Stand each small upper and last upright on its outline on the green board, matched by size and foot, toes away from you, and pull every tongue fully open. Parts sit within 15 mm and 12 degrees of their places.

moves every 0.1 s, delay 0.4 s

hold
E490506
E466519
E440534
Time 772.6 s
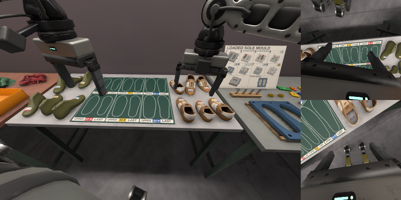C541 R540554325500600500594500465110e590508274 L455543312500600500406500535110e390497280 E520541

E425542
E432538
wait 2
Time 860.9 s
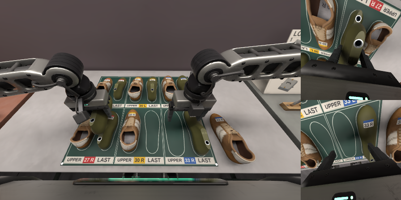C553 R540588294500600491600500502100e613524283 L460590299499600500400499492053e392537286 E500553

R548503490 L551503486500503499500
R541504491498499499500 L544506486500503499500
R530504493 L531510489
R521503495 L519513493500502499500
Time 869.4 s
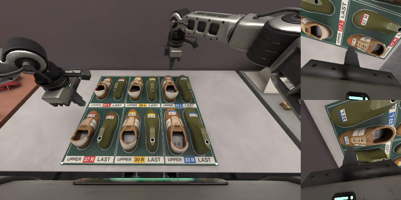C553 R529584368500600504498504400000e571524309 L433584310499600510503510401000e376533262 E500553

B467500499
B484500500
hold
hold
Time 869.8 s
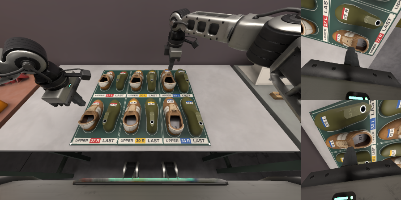C553 R529584369500600504498504400000e571524308 L433584310499599510503510401000e376533261 E500553

hold
hold
hold
hold
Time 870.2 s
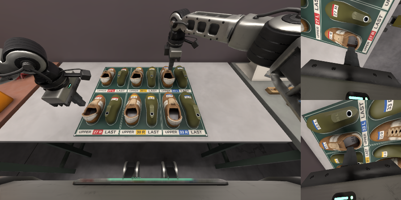C553 R529584369500600504498504400000e571524307 L433584310499599510503510401000e376533260 E500553

R500515499 L500519499
R500528498500499500500 L500537498501501500500
R501529499 L500534499
R500521500 L500522500
R500514500 L500514500500500499500
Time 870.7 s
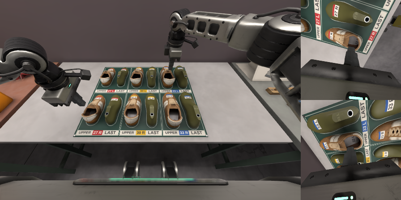C553 R529585369500600504498504400000e571525308 L433585310499599510503510401000e376534261 E500553

R500509500500500500530 L499509500500500499516
R500504500 L499505500500500500500
hold
hold
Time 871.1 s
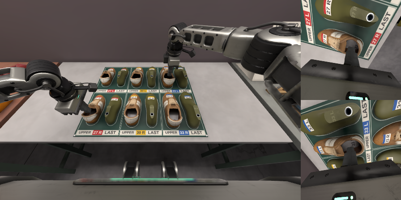C553 R529596368500600504499504400000e570530308 L433598310500599511502511401000e376537260 E500553

R501500501502500500504 L500499500502500500504
R501497504512500499500 L500497502513500501500
R500493505521500499521 L500495504522500501517
R500493505516500501500 L500495503516500500500
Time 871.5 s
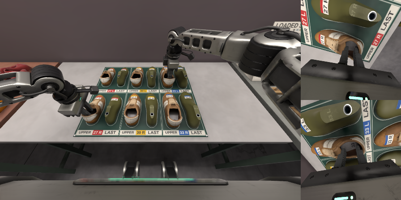C553 R529598368500600504499504400030e570531308 L433600310500599511502511401016e376537260 E500553

R500501501504500500500 L500500502
hold
R500499501500500500490 L500500503501500500490
R500499501500500500490 L500500502501500500490
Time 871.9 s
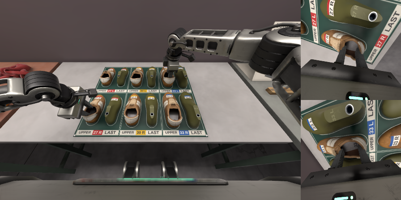C553 R529596370501597525499525403055e579528306 L432598311499595531502531405036e374536253 E500553

R500500500500500500460 L500500500501500500475
R500500500500500500460
R500500500500500500460
R500500500500500500460
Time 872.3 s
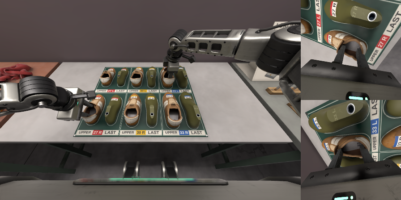C553 R529595371500596526499526404045e578527306 L433598311499595533502533405026e374536253 E500553

R500500500500500500489
hold
L500499501
R500497500 L500495501
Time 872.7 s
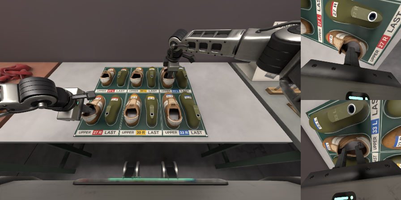C553 R529595371500596526499526404000e579527306 L433598311499594533502533406000e374535253 E500553

R500492499 L501489501
R500488495499500500500 L503483503499500500500
R500486489 L507481509498500500500
R500488476498500500500 L518483523496500500500
